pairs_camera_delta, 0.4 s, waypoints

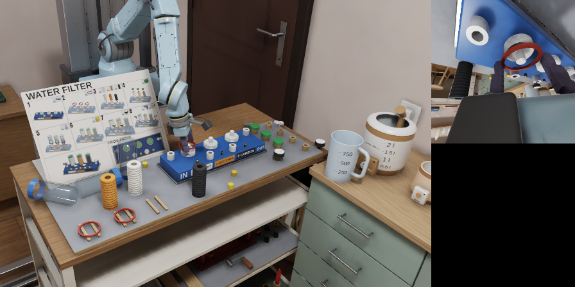R -94 13 1332, 18 86 48, 16 -51 85, 57. Base. Camera 1584, 5 -86 -51

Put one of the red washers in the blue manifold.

position x=+2 y=+9 z=+4 rotation rx=+1.9 ry=+1.1 rz=-1.7 grip=-9
